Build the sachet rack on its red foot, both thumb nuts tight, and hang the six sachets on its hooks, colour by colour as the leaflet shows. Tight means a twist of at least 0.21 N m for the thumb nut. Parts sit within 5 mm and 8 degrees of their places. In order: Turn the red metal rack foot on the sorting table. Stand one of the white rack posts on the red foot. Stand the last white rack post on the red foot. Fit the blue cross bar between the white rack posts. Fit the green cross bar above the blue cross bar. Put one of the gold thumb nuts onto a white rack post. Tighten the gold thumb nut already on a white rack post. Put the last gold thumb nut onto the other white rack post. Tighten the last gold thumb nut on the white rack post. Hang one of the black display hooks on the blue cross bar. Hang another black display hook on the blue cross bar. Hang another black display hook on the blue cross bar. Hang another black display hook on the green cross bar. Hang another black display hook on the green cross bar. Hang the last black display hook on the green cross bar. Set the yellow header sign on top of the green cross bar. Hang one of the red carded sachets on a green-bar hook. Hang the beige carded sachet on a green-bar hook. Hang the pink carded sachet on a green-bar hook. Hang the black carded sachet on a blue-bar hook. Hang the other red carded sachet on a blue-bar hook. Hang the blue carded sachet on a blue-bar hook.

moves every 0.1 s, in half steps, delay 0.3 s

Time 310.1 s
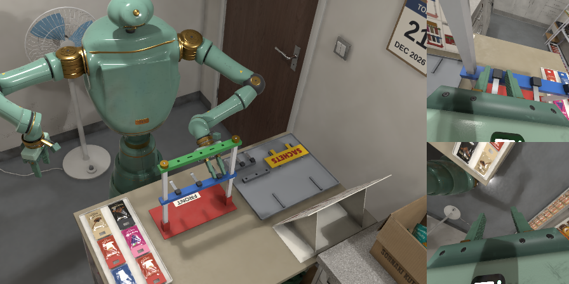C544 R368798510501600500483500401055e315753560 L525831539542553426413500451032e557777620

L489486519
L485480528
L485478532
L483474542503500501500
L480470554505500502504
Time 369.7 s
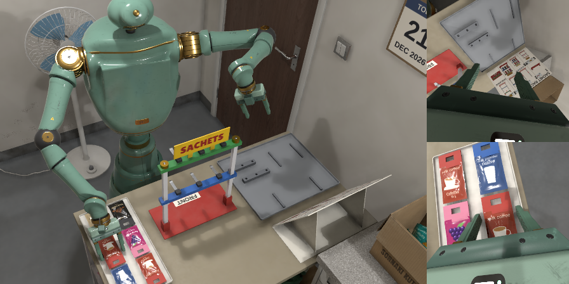C544 R426880476529582450414500450075e364794543 L561791587541591494590458485077e566744657

R498500501500500500497
hold
hold
R500498500500500500497
hold
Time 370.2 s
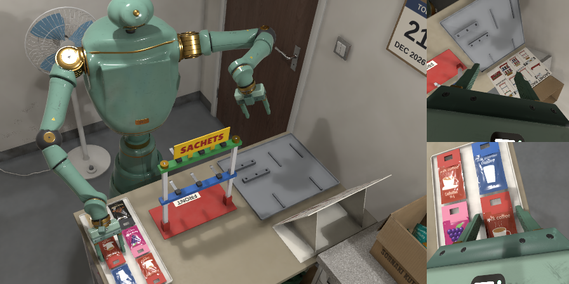C544 R426880475529582450414500450075e365794543 L561791587541591494590458485077e566744657

R500498500500500500497
hold
R500500500500500500497
hold
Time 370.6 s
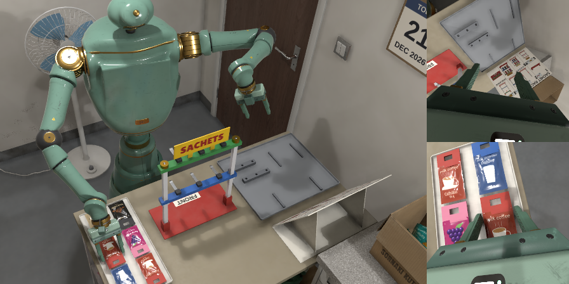C544 R426880475529582450414500450069e365794543 L561791587541591494590458485077e566744657

hold
R499498503
R501488502
R500474500
R500460500
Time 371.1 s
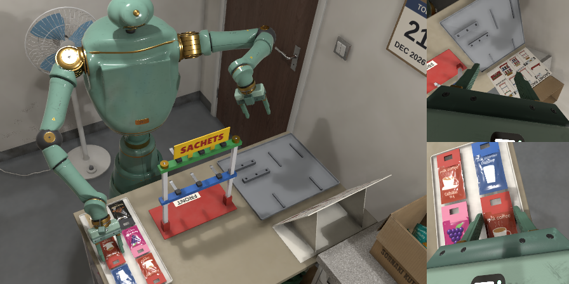C544 R426880475529582450414500450065e365794543 L561791587541591494590458485077e566744657

R498454501
R500454500
R500460500
R500474500
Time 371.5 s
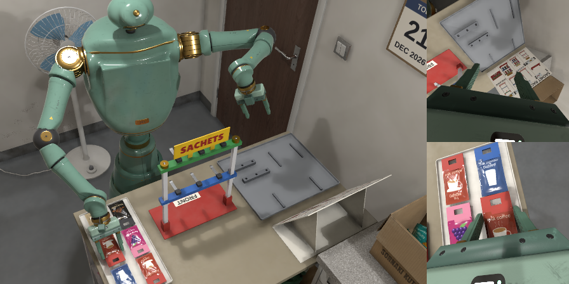C544 R426876475529582450414500450065e362792542 L561791587541591494590458485077e566744657

hold
hold
hold
hold
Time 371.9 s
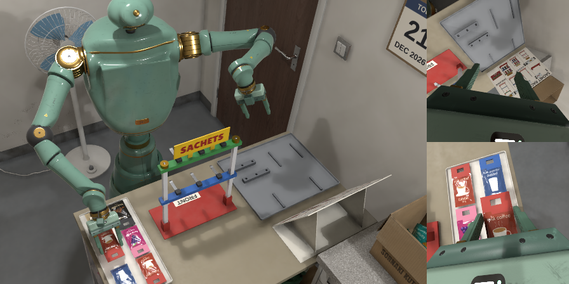C544 R426868475529582450413500450065e359788541 L561791587541591494590458485077e566744657

R501500502
R503500501
hold
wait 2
R504490509494500496500
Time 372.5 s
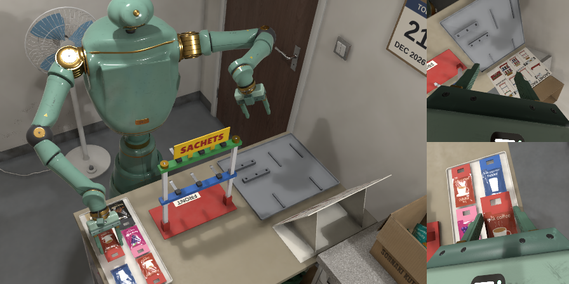C544 R426868475529582450414500450065e359788541 L561791587541591494590458485077e566744657

R512480521488500493500
R521468534480500490500
R530456548472500485500
R542440562463500480500
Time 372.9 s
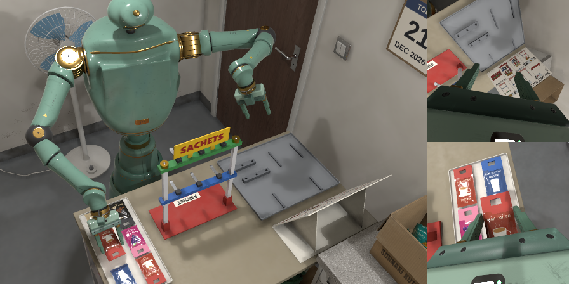C544 R427867476530580448414500450065e358788541 L561791587541591494590458485077e566744657

R549430572456500475500
R553422576453500472500
R552420579453500472500
R551420582453500472500
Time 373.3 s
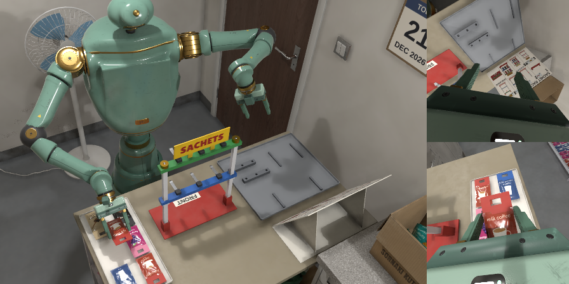C544 R434857487538563433414499450065e350794547 L561791587541591494590458485077e566744657

R552420584452500470500
R550420584452502470500
R549420587453502472500e537550540
R548422588453500472500
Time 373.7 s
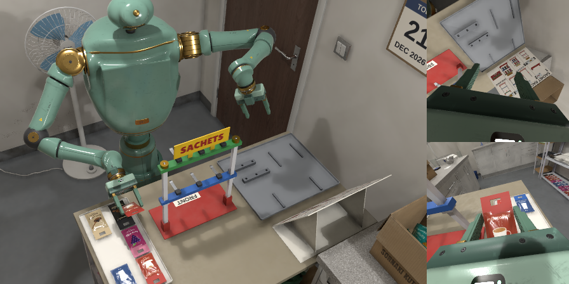C544 R445841504548530418414500449065e347806557 L561791587541591494590458485077e566744657

R548420588451500473500
R547422591451500473500
R547424591451500473500
R544430585456500475500
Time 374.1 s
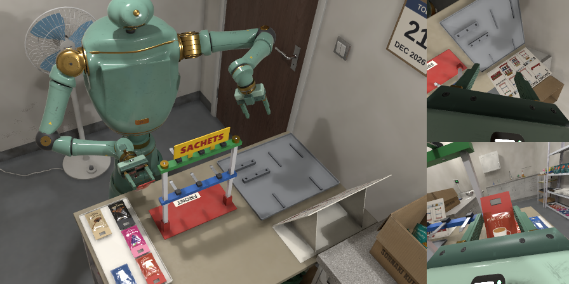C544 R455825522550491414414500450065e354816565 L561791587541591494590458485077e566744657

R542436573460500477500e568514511
R541454538470500484500e561504497
R540472500481500489500
R531486476491500495500
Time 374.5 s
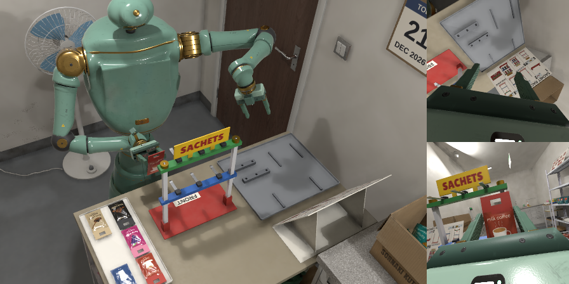C544 R465809541545455423414500450065e366823572 L561791587541591494590458485077e566744657

R522494472
R511500481
hold
hold
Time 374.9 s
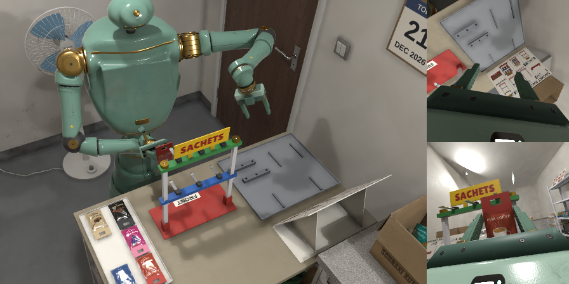C544 R472803540541443429413500450065e377823571 L561791587541591494590458485077e566744657

hold
R503484496497500499500
R507468492496502497500
R510458488494502496500
R513458485494502496500
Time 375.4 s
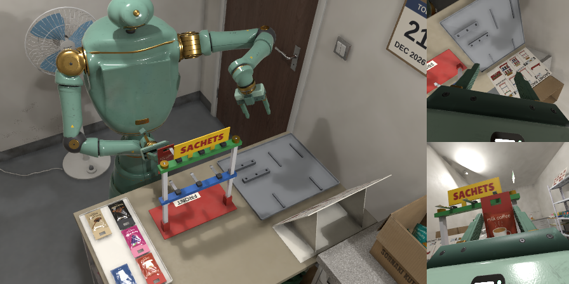C544 R473804539541443429414500450065e378822570 L561791587541591494590458485077e566744657

R514468478
R516484474
R515496472
R514498473
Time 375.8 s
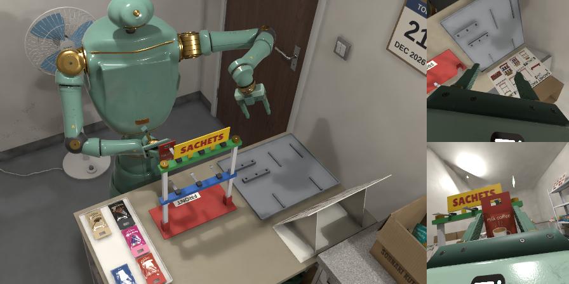C544 R475796536539440431413500451065e381820567 L561791587541591494590458485077e566744657

R514500473
R514500475
R512504479
R506508486
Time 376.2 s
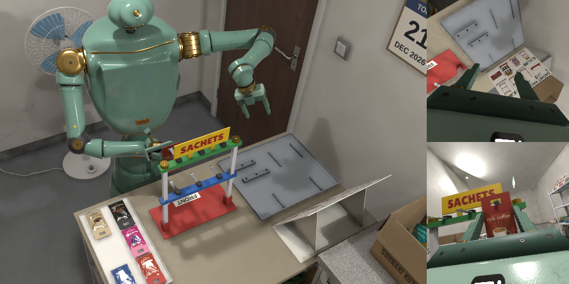C544 R478794531539439431413500451065e384819565 L561791587541591494590458485077e566744657

R502506495
R500502500
hold
hold
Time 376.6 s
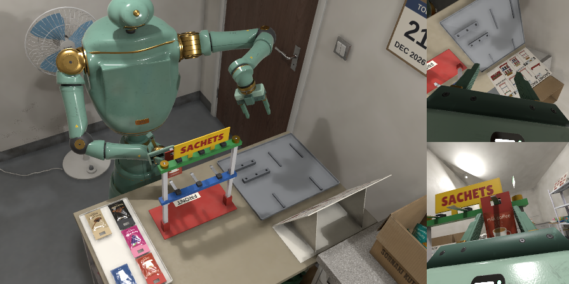C544 R481795526539439431413500451065e387818564 L561791587541591494590458485077e566744657

R500500500500500500510
hold
hold
hold
R495498509
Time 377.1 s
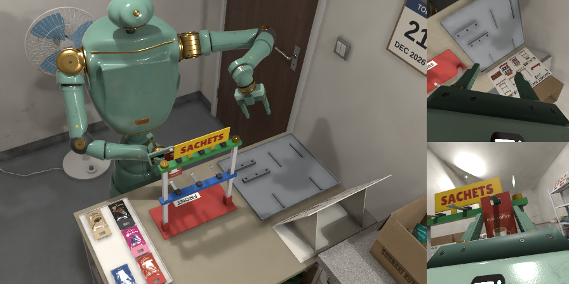C544 R481795526539439431413500451076e387818564 L561791587541591494590458485077e566744657

R488498521e489502501
R479500535e479506503
R471500545
R451512540510502502500
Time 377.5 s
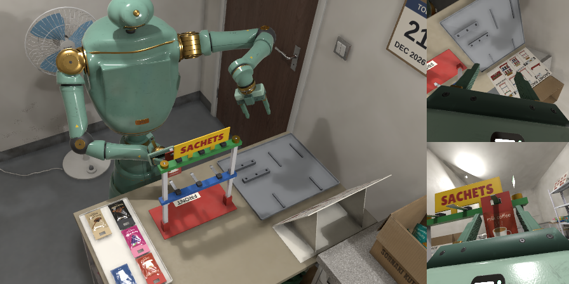C544 R481795526539439431413500451075e387818564 L561791587541591494590458485077e566744657

R426530516525506506500
R403550494538508510500
R392560480546508511500
R387566475548510512500e393496528 L498500501
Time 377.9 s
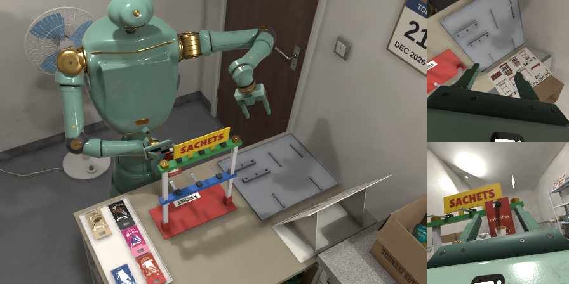C544 R474796534539442429413501451075e380820566 L561791587541591494590458485077e566744657

R387568473549510514500e397486526
R387570473551510513500e400478527
R386570476551510513500e403470525
R387570478551512513500e407458519
